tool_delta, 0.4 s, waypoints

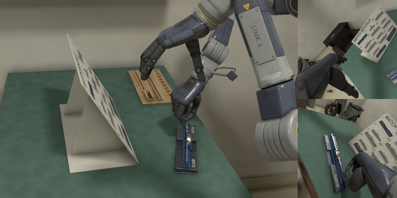R 137 621 1119, -2 100 1, -77 -1 -64, 0, tips 17 39 106, 19 51 108, 7 43 68, -10 41 61, -21 40 55. L 65 334 811, 0 100 0, 99 0 -16, 96, tips 15 12 123, 21 -106 124, 4 -106 125, -13 -107 122, -28 -104 102. Base. Camera 676, 1 44 90, 100 -3 0

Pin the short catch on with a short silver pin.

R500499507t501503498i501498498m500500500r500499501l500500500 L500500500500500500500 B500500500
